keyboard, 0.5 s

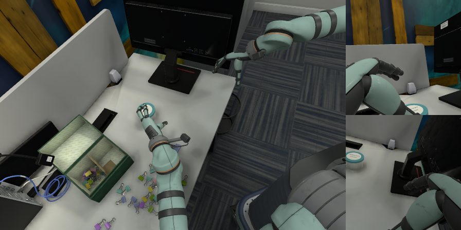R 138 512 497, -31 89 -33, -67 4 74, 81, tips 12 -12 103, 18 91 104, 3 91 104. L -124 553 377, 5 52 85, 72 58 -39, 81, tips 13 10 103, 18 -89 104, 3 -90 105. Camera 676, -9 83 56, 99 11 0

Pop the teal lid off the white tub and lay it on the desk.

R> a34 f23 s2 i5 q7 l3 L> a35 f35 s2 i8 q29 l32
